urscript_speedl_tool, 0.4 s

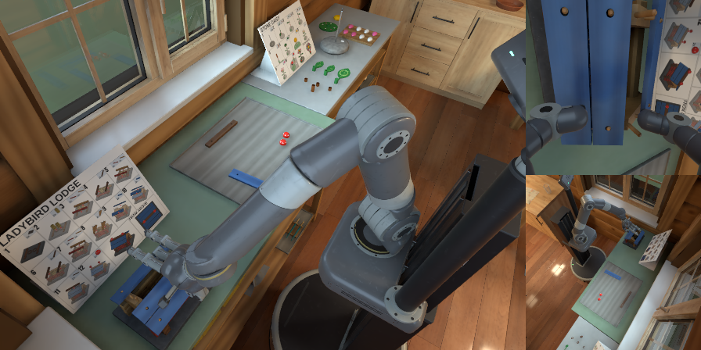R -196 857 387, -44 86 26, -72 -51 47, 48, tips 0 -37 158, 30 124 157, 0 34 160, -30 125 157. Base. Camera 1025, 3 75 66, 100 -4 0

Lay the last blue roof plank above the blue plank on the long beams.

speedl(in_tool([-0.289, 0.033, 0.021, 0.27, -0.06, 0.74]), a=5)
rq_move(175)
set_thumb([0.000, 0.000, 0.000])
set_index([0.000, 0.000, 0.000])
set_middle([0.000, 0.000, 0.000])
set_ring([0.000, 0.000, 0.000])
set_base([0.000, 0.000, 0.000])
